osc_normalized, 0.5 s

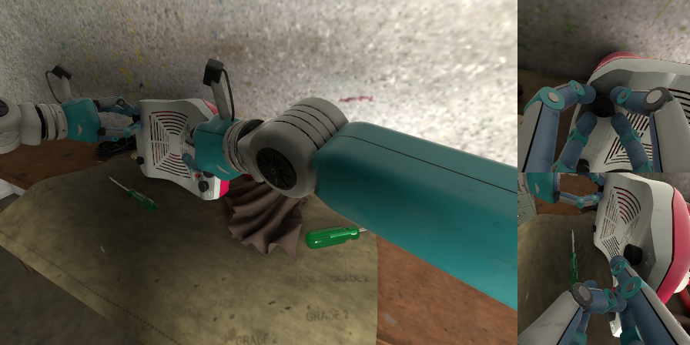R 431 282 156, 35 87 -34, 57 -49 -66, 0, tips 0 17 109, 17 0 131, 0 25 132, -18 0 130. L 508 509 141, 95 -22 -23, 12 -42 90, 22, tips 0 17 123, 19 0 123, 0 -18 123, -19 0 123. Head 26 31. Camera 157 39 326, 77 37 -52, 44 -90 0

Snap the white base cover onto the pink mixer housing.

[-0.002, 0.001, 0.001, 0.000, 0.000, 0.000, 1.00, 0.000, 0.000, 0.000, 0.001, 0.000, 0.005, 0.000, 0.003, 0.000, 0.000, 0.000, 0.000, 0.022, -0.005, 0.005, 0.000, 0.000, 0.000, 0.96, 0.000, -0.056, -0.019, -0.059, 0.000, -0.022, 0.000, 0.068, -0.026, 0.070, 0.000, -0.022, 0.000, 0.000]
